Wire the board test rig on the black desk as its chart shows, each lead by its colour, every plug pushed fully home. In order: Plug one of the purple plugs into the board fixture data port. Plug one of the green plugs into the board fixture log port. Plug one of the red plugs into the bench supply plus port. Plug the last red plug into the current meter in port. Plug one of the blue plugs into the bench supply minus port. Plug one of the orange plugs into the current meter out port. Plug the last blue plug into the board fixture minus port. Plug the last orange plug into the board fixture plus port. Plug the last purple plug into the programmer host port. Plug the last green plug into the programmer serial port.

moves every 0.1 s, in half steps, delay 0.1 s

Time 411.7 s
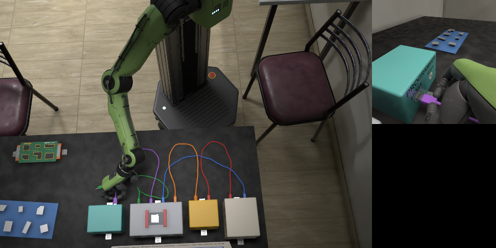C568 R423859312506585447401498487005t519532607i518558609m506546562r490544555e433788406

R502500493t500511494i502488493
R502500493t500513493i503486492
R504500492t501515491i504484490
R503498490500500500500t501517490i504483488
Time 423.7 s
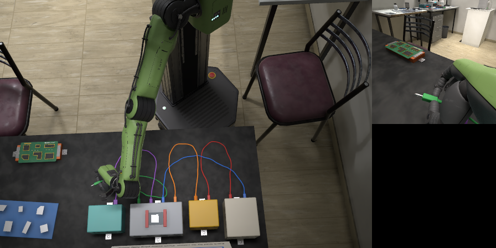C568 R408851327452586482462498592000t518536605i520555608m506545562r490543555e456786378

hold
hold
R503498500502490503500
R502500499505480506500
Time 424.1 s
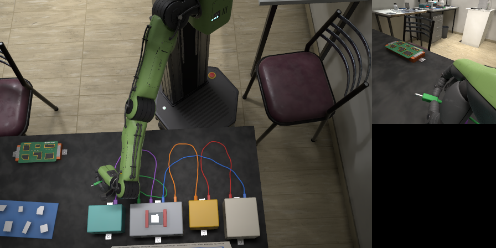C568 R408851326452586482461498592000t518536605i520555608m506545562r490543555e455787378

R500502500508472507500
R498502501508466507500
R498502501509464506500
R498504501509464506500
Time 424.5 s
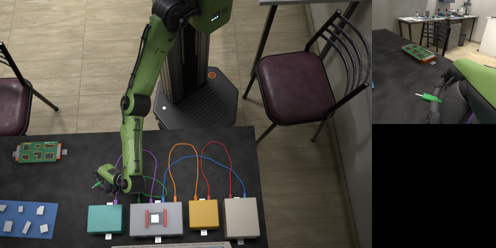C568 R408851326453585476440489580000t518536605i520555608m506545562r490543555e448793387

R499504498508462504500
R499506498510462503500
R499506498511464502500
R500506500512464503500
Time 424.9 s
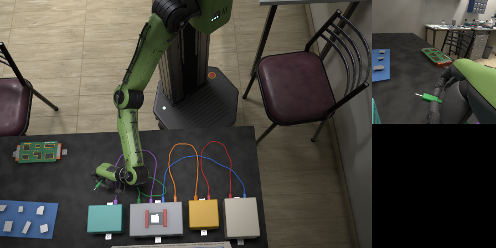C568 R408852326458585470422482560000t518536605i520555608m506545562r490543555e441795395

R500506500512464503500
R499506498512464503500t501508497i500491494
R499508498514464502500
R499510498514464502500
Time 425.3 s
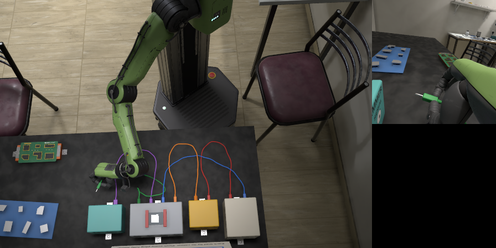C568 R408853325463587467411477539000t518536605i519555608m506545562r490543555e436795399

R499512498514466502500
R499512498516468501500
R500516497513474501500
R500518497509482499500
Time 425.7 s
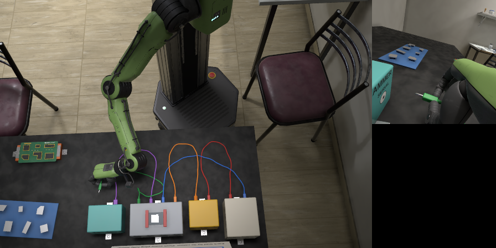C568 R408856325469590469405472514000t518536605i519555608m506545562r490543555e431794403

hold
R500506500
hold
R500500500
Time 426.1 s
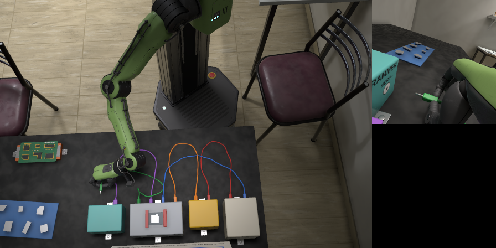C568 R408858325471591470404472508000t518536605i519555608m506545562r490543555e431794404

R500500497
R501504487500494497500
R501508474501490494500
R501506464500490493500
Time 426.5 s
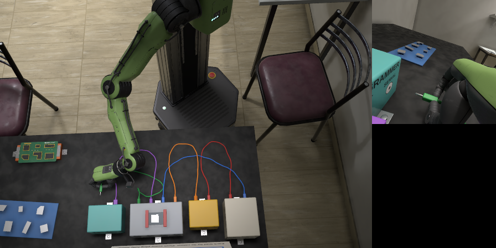C568 R408859323473591469404474506000t518536605i519555608m506545562r490543555e431794404

R502504459500494493500
R502500462500496493500
R502498472501498494500
R501498487
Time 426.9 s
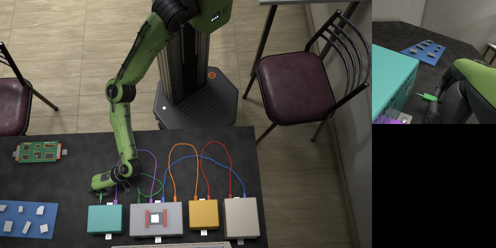C568 R408860315479593468402478502000t518536605i519555608m506545562r490543555e435795400

hold
hold
R499500496496498498500
R500500490493496498500
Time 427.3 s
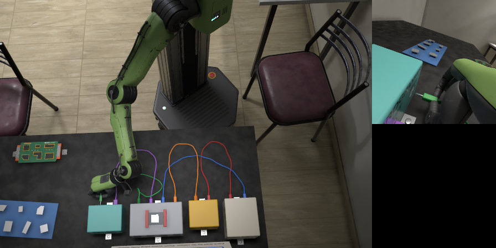C568 R408860314480593468402479502000t518536605i519555608m506545562r490543555e436795398

R499500488
R500500490499498498500
R500500493
hold
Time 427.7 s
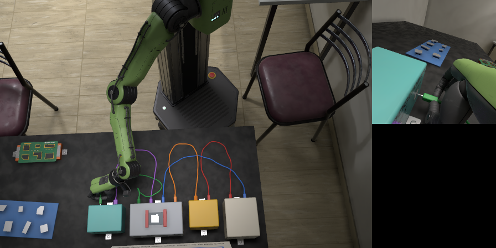C568 R408860312482592466402481500000t518536605i519555608m506545562r490543555e437794398

R502498499
Rt502509496i503489493
R502500499500500500500t502512494i503488491
R500500497t502515492i504485489
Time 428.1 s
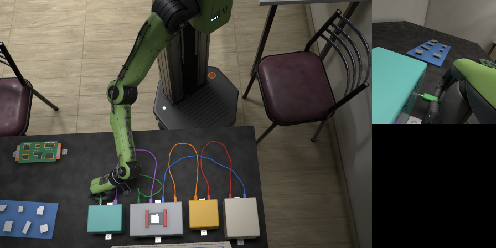C568 R408860312482592466402481500000t518536605i519555608m506545562r490543555e437794398

R501500494t502516491i504484488
R500500490500500497500t502518490i504482487
R502500489t503518490
R503498490t503519490i504481487
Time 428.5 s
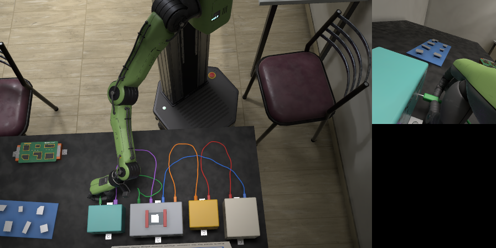C568 R408860311483592466402482500000t517536605i519555607m506545562r490543555e438794397

R504498492i504481486
R504498492499500498500
R505498489
R505498489
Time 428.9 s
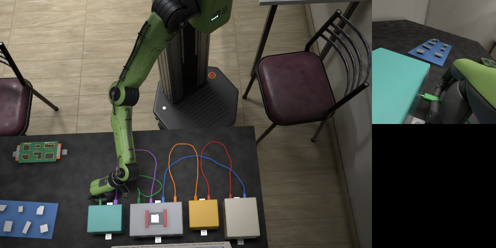C568 R408860310483593466402483501000t517537605i519555608m506545562r490543555e438794396

R506496488500498497500
R505496486
R507496485
R507496485
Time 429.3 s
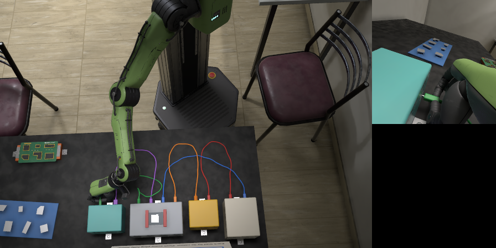C568 R408860310484593466401483501000t516537605i519555608m506545562r490543555e439794395

R505496484
R504496482
R505496486500500497500
R507496485
